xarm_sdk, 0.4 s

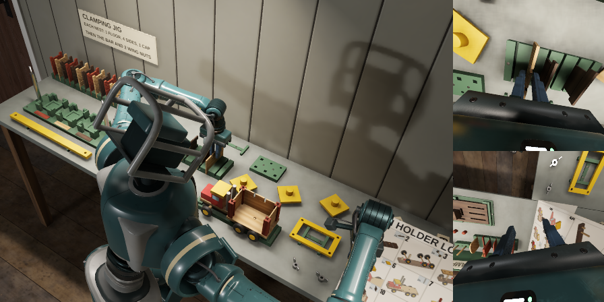R 389 -401 1043, 1 0 -100, 69 72 1, 56. L 412 283 873, 0 -1 -100, -41 91 -1, 15. Base. Camera -234 -693 1983, 43 59 -68, 83 -55 4
right.set_servo_cartesian([388.8, -400.7, 1043.0, 179.5, 0.2, 136.1])
right.set_gripper_position(436)
left.set_servo_cartesian([411.6, 282.8, 873.2, -179.7, 0.0, -155.9])
left.set_gripper_position(115)
base.move(0.0, 0.0, 0.0)

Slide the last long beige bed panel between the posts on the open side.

right.set_servo_cartesian([388.5, -400.7, 1043.1, 179.5, 0.2, 136.1])
left.set_servo_cartesian([411.2, 282.6, 873.3, -179.6, 0.1, -155.9])
left.set_gripper_position(0)
base.move(0.0, 0.1, 0.0)
